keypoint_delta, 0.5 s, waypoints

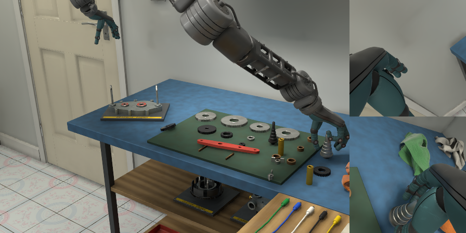R 422 631 1257, 0 100 0, 100 0 0, 44, tips 15 17 124, 24 77 126, 7 76 125, -10 41 66. L -322 461 2059, 0 100 1, -70 1 -72, 96, tips 15 12 123, 21 -106 124, 4 -106 125, -13 -107 122. Base. Camera 1473, -2 38 92, 100 5 0

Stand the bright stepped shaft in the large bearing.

R500505500509500500490500501t500505500i500494500m500495500r500500500 L500500500 B500500500
